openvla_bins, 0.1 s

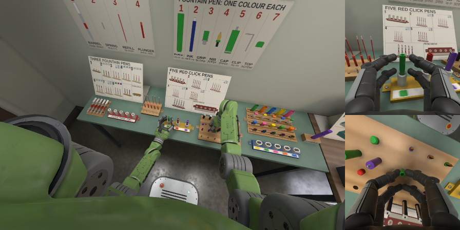R 293 94 893, 1 52 85, -98 15 -9, 6, tips 18 -10 146, 18 11 146, -18 5 144, -18 -7 144. L -28 33 892, 36 -79 50, 93 31 -19, 25, tips 18 21 147, 18 -20 147, -18 -21 147, -18 20 147. Base. Camera 835, 0 -52 -86

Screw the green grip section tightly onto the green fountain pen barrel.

127 128 128 128 128 128 0 128 128 128 128 128 128 128 128 128 128 128 128 128 128 128 128 128 128 51 128 128 128 128 128 128 128 128 128 128 128 128 128 128 128
